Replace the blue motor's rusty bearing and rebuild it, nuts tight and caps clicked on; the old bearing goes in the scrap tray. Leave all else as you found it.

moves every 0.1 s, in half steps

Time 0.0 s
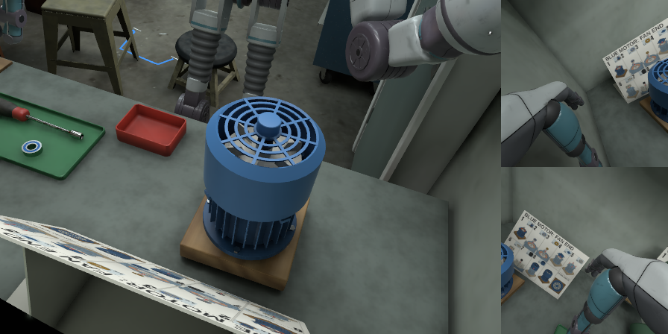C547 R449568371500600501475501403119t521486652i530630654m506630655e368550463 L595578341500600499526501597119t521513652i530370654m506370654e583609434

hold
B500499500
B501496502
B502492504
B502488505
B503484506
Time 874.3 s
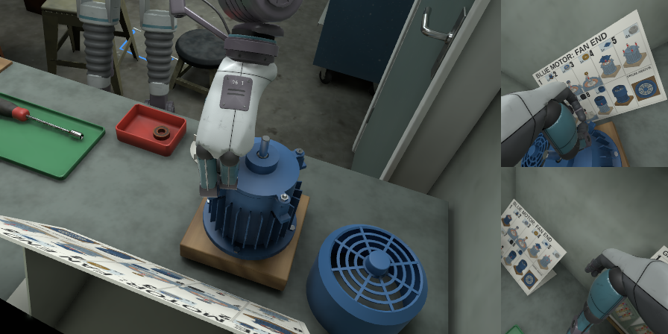C547 R408568360500600501496501400119t521486652i530630654m506630655e309550432 L505613346502600505516494599000t525454633i528429635m509445579e581519450

L503500500504560502500
L503500500503556500500
L503500500503552500500
L503500500503544500500
L503500500503532500500e496502495
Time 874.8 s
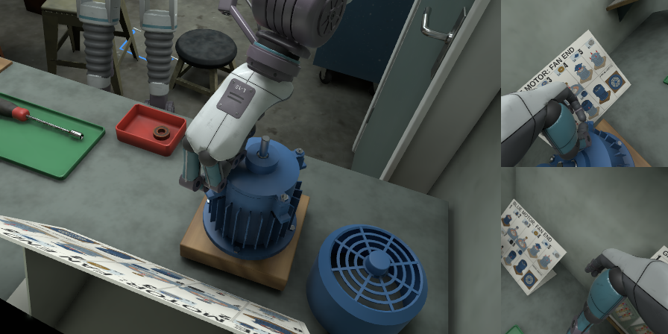C547 R408568360500600501496501400119t521486652i530630654m506630655e309550432 L505613346505600506559492580000t525454633i528429635m509445579e581517450

hold
hold
L503500500501500502500
hold
hold
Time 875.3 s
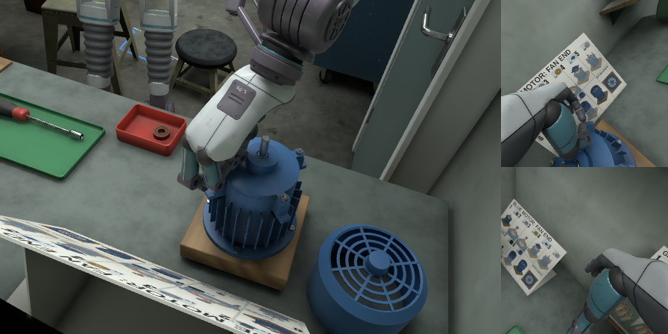C547 R408568360500600501496501400119t521486652i530630654m506630655e309550432 L505613346505600506563492578000t525454633i528429635m509445579e581517449

Lt500496498i500504498
Lt500499500i500501500
Lt500501500i500499500
hold
L503500500t500502500i500499500
Lt500502500i500498500
Lt500504500i500497500
Lt500504500
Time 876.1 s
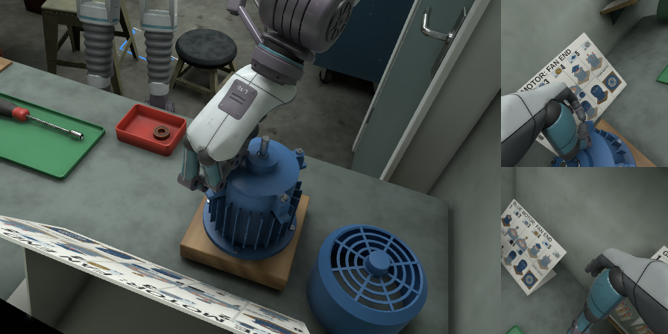C547 R408568360500600501496501400119t521486652i530630654m506630655e309550432 L506613346505600506562492578000t525455633i528426636m509445579e581517449

Lt500504501i500499500
Lt499504501
L501500502500496500500
L501500502500490500500
L501500502498480501500
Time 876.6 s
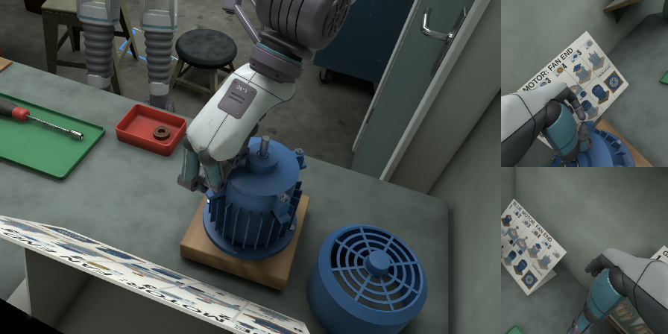C547 R408568360500600501496501400119t521486652i530630654m506630655e309550432 L506613346505600507558492581003t525459633i528425636m509445579e581516449

L503498500498462501500e507500510
L503496500497450500500t499500500m500500502
L501494502496446501500t499498500i499500500m500501507
L498496501496442501500t500498500m500500507
L498498501494436499500m500500507
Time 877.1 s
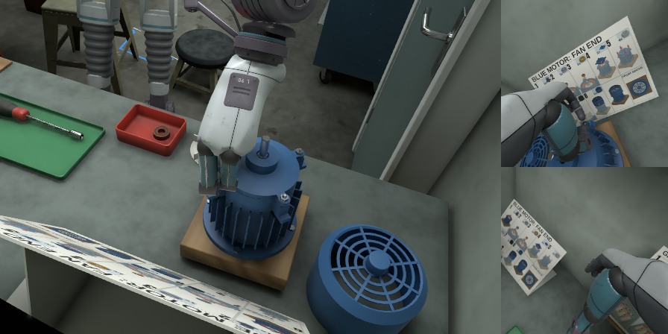C547 R408568360500600501496501400119t521486652i530630654m506630655e309550432 L506612347500600506513494599003t524458634i527425636m509445585e582517451

L498498501493432497500m500500507e487508482
L498498501493428497500m500501506
L497500500492418496500m500500504e464508454
L496502501493406493500m500500502
L493500500494396492500e429512418
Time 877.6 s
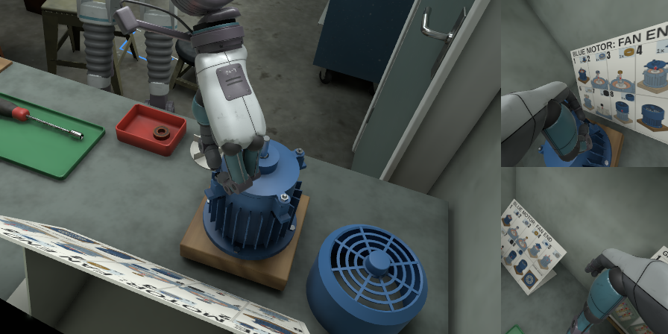C547 R408568360500600501496501400119t521486652i530630654m506630655e309550432 L506612347499600499440501580002t524458634i527425636m509446592e575520442

L493502500496388491500
L492502499497396490500e406520415
L492504499499410488500
L496504501501432492500
L498510504504452495500e453518465
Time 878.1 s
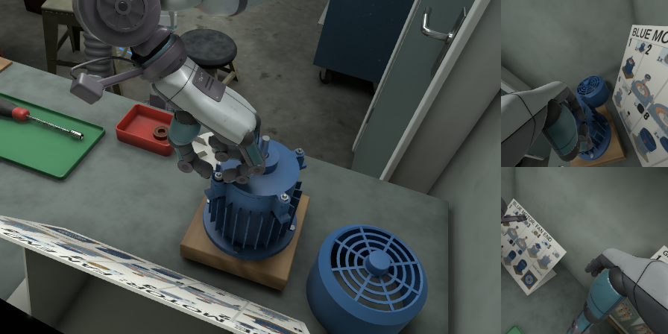C547 R408568360500600501496501400119t521486652i530630654m506630655e309550432 L505613346506600498401506511002t524458634i527425636m509446592e556526424

L498504501502474496500
hold
hold
L500500500502500499500
hold
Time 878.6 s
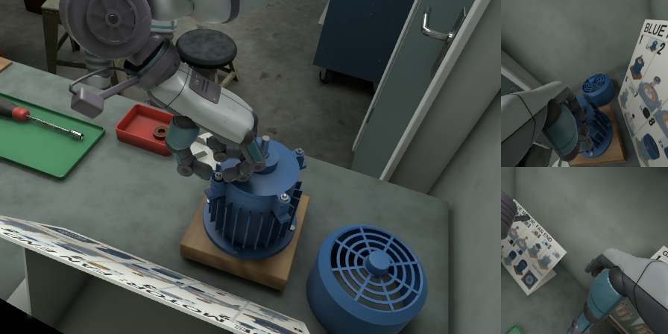C547 R408568360500600501496501400119t521486652i530630654m506630655e309550432 L505613346508600499400508503002t524458634i527425636m509446592e552527422

hold
hold
Lt500497500i500503500
Lt500495500i501505500
Li501505500
Lt500496500i500501500
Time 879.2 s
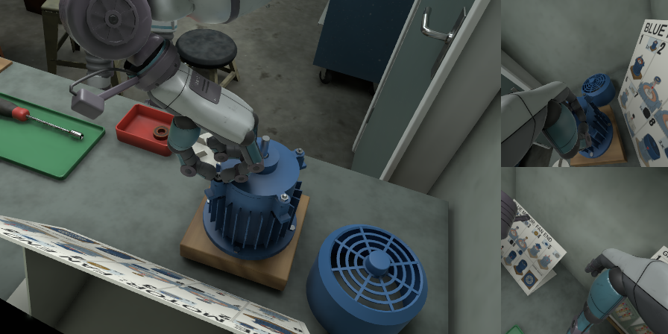C547 R408568360500600501496501400119t521486652i530630654m506630655e309550432 L505613346508600500400508503000t525454634i527429636m509446592e552527422

L500500500t500496500
Lt500500499i500503498
Lt500498497i501506497m500500498
Lt501495496i502510495m500501496
Lt501493496i502510495
Lm500500496
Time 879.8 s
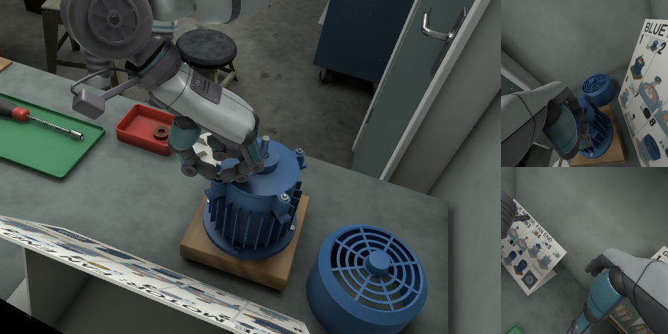C547 R408568360500600501496501400119t521486652i530630654m506630655e309550432 L505613346508600500400508503000t524454633i527429636m509446589e552527422

L497500500500502500500m500500496
L498500501500508500500m500500496
L500500500501528502500m500500496
L503500500501562504500
L503500500502592506500m500500496e577472558
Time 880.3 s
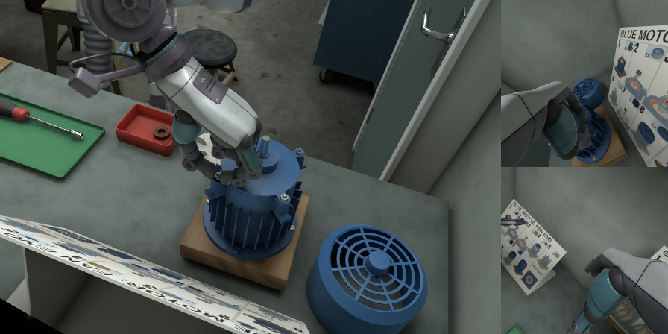C547 R408568360500600501496501400119t521486652i530630654m506630655e309550432 L505613346506600499407506536000t524454633i527429636m509446583e558525426

L506500501503608508500
L506500501504612509500e590476588
L506500501507608510500m500499498
L504500499507600507500e563486573
L503500500506588505500
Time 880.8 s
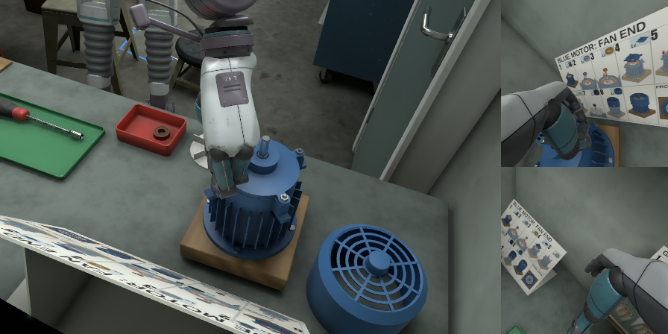C547 R408568360500600501496501400119t521486652i530630654m506630655e309550432 L505613346501600503478497597000t525454633i527430636m509445579e577519445

L503500500505574504500
L503500500505568504500e516478523
L503500500505566504500
L503500500504560502500e504480505
L503500500504556502500
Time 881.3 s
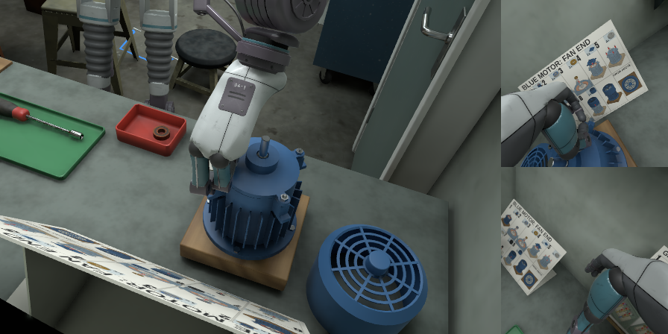C547 R408568360500600501496501400119t521486652i530630654m506630655e309551432 L505613346503600506538493592000t525454633i527429636m509445579e581515450

L503500500503550500500
L503500500503544500500
L503500500501530502500
L503500500501514502500
hold
